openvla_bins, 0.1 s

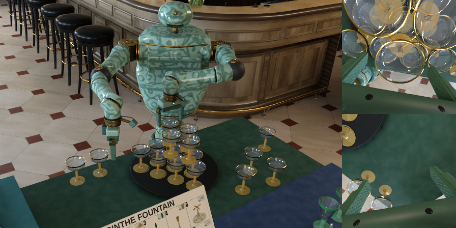R -234 144 1582, -3 88 47, 7 47 -88, 110. L -5 33 1812, -4 86 51, -85 25 -47, 110. Base. Camera 1136, 3 -88 -47

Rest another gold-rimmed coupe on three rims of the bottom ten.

128 128 128 128 128 128 255 140 123 124 128 132 130 255 128 128 128
